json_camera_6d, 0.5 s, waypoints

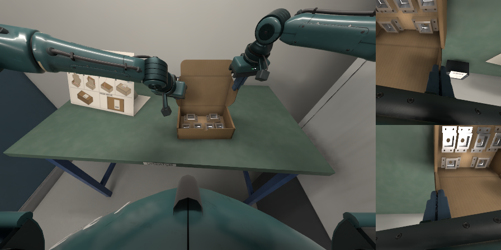R 192 -152 498, -8 44 89, -97 18 -18, 2. L -46 -120 523, 17 4 98, -97 -19 18, 2. Base. Head 0 46. Camera 446, 0 -70 -72
{"right": {"position": [0.192, -0.152, 0.498], "rotation": [0.236, 0.881, -0.410, -0.968, 0.177, -0.179], "gripper": 0.002}, "left": {"position": [-0.046, -0.120, 0.523], "rotation": [-0.194, 0.981, -0.009, -0.965, -0.189, 0.179], "gripper": 0.002}, "base": [0.000, 0.000, 0.000], "head": [0.001, 0.798]}

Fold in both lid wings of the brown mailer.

{"right": {"position": [0.181, -0.134, 0.491], "rotation": [-0.041, 0.951, -0.306, -0.999, -0.039, 0.013], "gripper": 0.000}, "left": {"position": [-0.032, -0.104, 0.520], "rotation": [0.023, 0.994, 0.107, -0.999, 0.026, -0.024], "gripper": 0.000}, "base": [0.000, 0.000, 0.000], "head": [0.001, 0.798]}
